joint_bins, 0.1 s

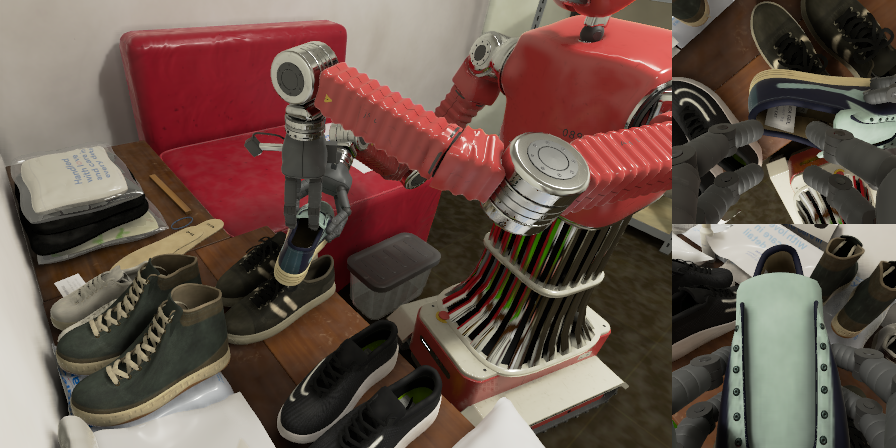R joints 35 17 -14 118 -136 68 -124, 625 -85 194, 61 62 -49, 78 -57 24, 61, tips 18 -39 146, 18 38 146, -18 44 147, -18 -44 147. L joints 105 5 -68 61 77 -105 119, 671 5 286, -3 -3 -100, -41 -91 4, 29, tips 18 23 147, 18 -23 147, -18 -23 147, -18 23 146. Torso joints 151. Camera 878 566 682, -35 -74 -57, -92 39 7

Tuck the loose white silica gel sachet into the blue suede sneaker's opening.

128 129 131 127 128 128 131 93 128 128 128 128 128 128 128 128 128 128 128 128 126 133 129 140 127 129 133 70 128 130 128 128 126 128 128 125 128 128 130 128 128
